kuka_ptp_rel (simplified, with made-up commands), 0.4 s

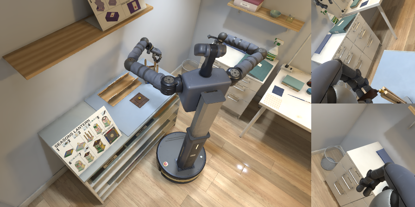R joints 104 66 -100 109 62 -78 71, 561 -352 317, -1 0 -100, 91 -42 -1, 26, tips 15 26 124, 24 67 125, 6 68 125, -10 40 66, -21 39 59. L joints 87 43 -91 75 124 -70 -67, 576 177 247, -1 -2 -100, 5 100 -2, 7, tips 15 -35 124, 24 -58 125, 6 -57 126, -11 -43 56, -22 -42 51. Torso joints 789. Base. Camera -753 531 1415, 58 -16 -79, -22 -98 4

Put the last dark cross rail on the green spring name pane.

R: PTP_REL {A1 -0.09, A2 0.00, A3 -0.03, A4 -0.24, A5 0.03, A6 0.19, A7 -0.17}
R: GRIP(25.9)
L: PTP_REL {A1 -0.50, A2 -0.97, A3 0.00, A4 -0.87, A5 -0.23, A6 0.36, A7 -0.12}
L: GRIP(0.0)
